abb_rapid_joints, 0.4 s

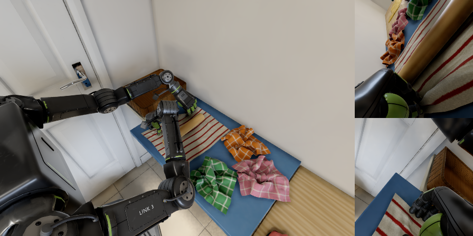R joints 54 7 -56 82 68 -77 -32, 456 92 25, 0 -1 -100, 0 100 -1, 38, tips 15 20 124, 21 73 125, 4 73 125, -12 73 122, -28 75 109. L joints 63 6 -30 38 66 -72 -87, 665 69 18, 31 -5 -95, 1 100 -5, 0, tips 16 -40 125, 23 -53 126, 5 -48 127, -12 -47 121, -28 -49 109. Torso joints 366. Base. Camera 192 -406 669, 44 54 -72, 74 -67 -4
T_ROB_R: MoveAbsJ [53.9,6.9,-56.3,82.0,67.6,-76.6,-32.4], vmax, fine, tool0;
T_ROB_R: g_MoveTo 38.1;
T_ROB_R: Set_thumb [15.2,20.1,124.3];
T_ROB_R: Set_index [21.4,73.0,125.1];
T_ROB_R: Set_middle [4.3,73.4,125.5];
T_ROB_R: Set_ring [-12.1,73.3,121.9];
T_ROB_R: Set_little [-27.8,75.5,109.4];
T_ROB_L: MoveAbsJ [62.7,5.6,-30.3,37.7,65.7,-71.5,-87.2], vmax, fine, tool0;
T_ROB_L: g_MoveTo 0.0;
T_ROB_L: Set_thumb [16.3,-39.8,125.5];
T_ROB_L: Set_index [22.9,-52.9,126.3];
T_ROB_L: Set_middle [5.0,-47.9,126.6];
T_ROB_L: Set_ring [-12.3,-46.9,121.2];
T_ROB_L: Set_little [-28.0,-48.9,109.4];
Set_torso [366.0];
Set_base [0.0,0.0,0.0];

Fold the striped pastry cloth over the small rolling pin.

T_ROB_R: MoveAbsJ [54.5,5.4,-57.3,80.4,66.6,-76.9,-31.9], vmax, fine, tool0;
T_ROB_R: Set_thumb [15.1,19.8,124.3];
T_ROB_R: Set_index [21.5,73.2,125.2];
T_ROB_R: Set_middle [4.4,73.6,125.5];
T_ROB_R: Set_ring [-12.1,73.4,121.8];
T_ROB_R: Set_little [-27.7,75.7,109.4];
T_ROB_L: MoveAbsJ [62.6,5.6,-30.4,37.3,65.5,-71.4,-87.5], vmax, fine, tool0;
T_ROB_L: Set_thumb [17.1,-65.1,114.9];
T_ROB_L: Set_index [20.1,-38.0,120.4];
T_ROB_L: Set_middle [5.0,-40.2,122.5];
T_ROB_L: Set_ring [-12.3,-46.7,121.1];
T_ROB_L: Set_little [-27.9,-48.8,109.4];
Set_base [0.0,0.2,0.0];
